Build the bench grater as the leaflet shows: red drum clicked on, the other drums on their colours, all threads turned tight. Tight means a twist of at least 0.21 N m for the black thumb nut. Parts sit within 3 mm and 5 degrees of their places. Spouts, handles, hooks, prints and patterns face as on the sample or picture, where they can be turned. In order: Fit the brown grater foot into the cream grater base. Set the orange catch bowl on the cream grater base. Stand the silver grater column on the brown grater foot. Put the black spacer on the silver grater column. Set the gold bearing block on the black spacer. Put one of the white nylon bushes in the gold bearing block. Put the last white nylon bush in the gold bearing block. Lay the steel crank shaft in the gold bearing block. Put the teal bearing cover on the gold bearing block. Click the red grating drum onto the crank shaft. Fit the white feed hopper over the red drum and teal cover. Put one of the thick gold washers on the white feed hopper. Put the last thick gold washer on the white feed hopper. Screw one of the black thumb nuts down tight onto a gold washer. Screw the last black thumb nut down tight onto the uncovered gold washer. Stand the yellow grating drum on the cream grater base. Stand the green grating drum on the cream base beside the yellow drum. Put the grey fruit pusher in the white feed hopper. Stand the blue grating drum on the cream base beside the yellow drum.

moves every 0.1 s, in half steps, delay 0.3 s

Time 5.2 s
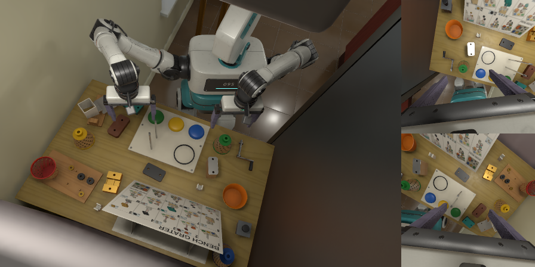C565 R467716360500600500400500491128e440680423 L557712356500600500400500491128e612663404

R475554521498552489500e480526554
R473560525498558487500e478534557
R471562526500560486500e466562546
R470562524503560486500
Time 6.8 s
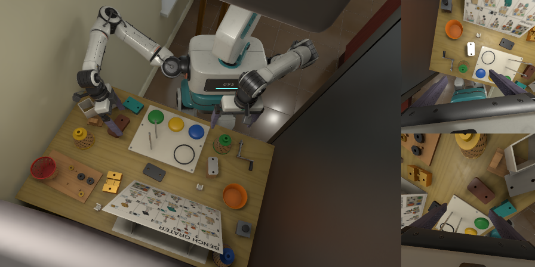C565 R446764379531594485498516599128e434702464 L557712356500600500400500491128e612663404

R484534513510530489500
R491520508507518493500
R495508503503510498500
R498504501
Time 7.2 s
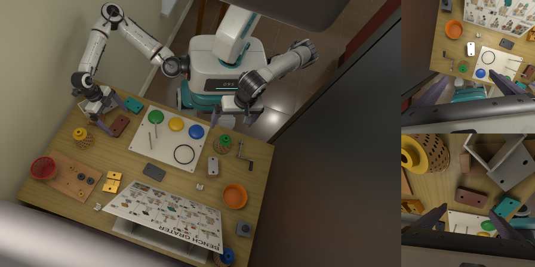C565 R441777384538591481537504593128e436701467 L557712356500600500400500491128e612663404

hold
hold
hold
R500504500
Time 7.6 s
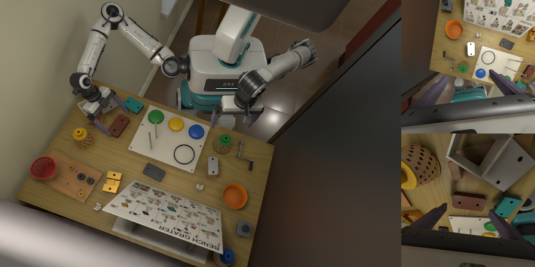C565 R440779385539590480545500589128e437701467 L557712356500600500400500491128e612663404

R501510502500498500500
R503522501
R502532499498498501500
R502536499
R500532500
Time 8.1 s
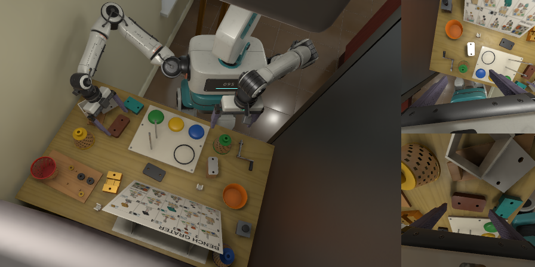C565 R440781385539590481545500589128e436701467 L557712356500600500400500491128e612663404

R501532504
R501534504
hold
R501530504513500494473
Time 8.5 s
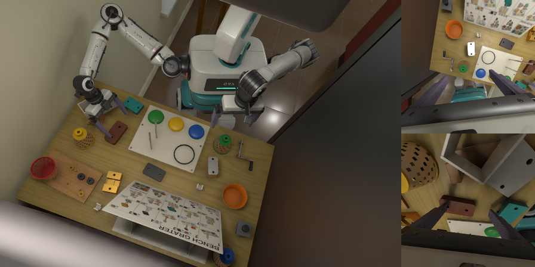C565 R440785384538590477544504590128e436702468 L557712357500600500400500491128e612663404

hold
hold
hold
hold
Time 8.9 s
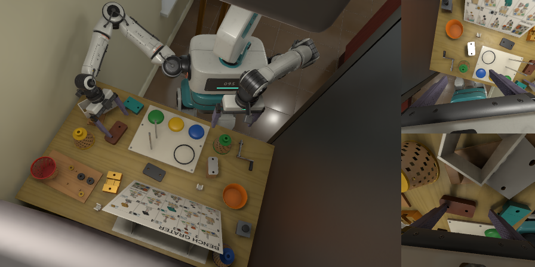C565 R440786384537589474544508590128e437703469 L557712357500600500400500491128e612663404

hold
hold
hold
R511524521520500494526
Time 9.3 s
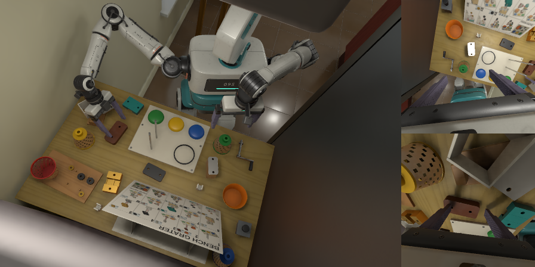C565 R439786382536589472544510589102e436704469 L557712356500600500400500491128e612663404

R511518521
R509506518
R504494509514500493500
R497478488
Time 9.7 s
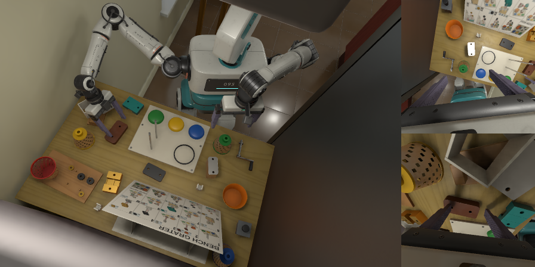C565 R439786383536589473544509589102e436703469 L557712356500600500400500491128e612663404

R496466479
R495470474503502498500
R495480470
R495492474502502499500
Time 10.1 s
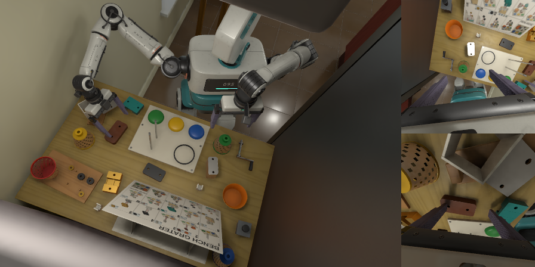C565 R439783384538590479545502589128e436702467 L556712356500600500400500491128e612663404

R497500481
R498502489500502500500
hold
hold
